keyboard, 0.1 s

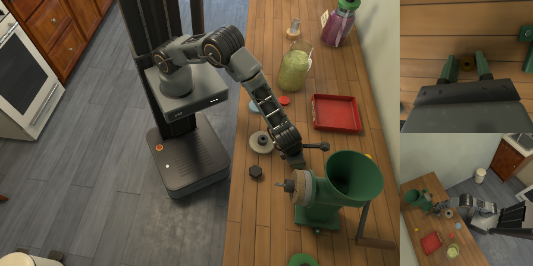R 319 868 423, 44 90 0, 1 0 -100, 38. Base. Camera 890, -4 84 54, 100 5 0

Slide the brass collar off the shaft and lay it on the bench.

> z8
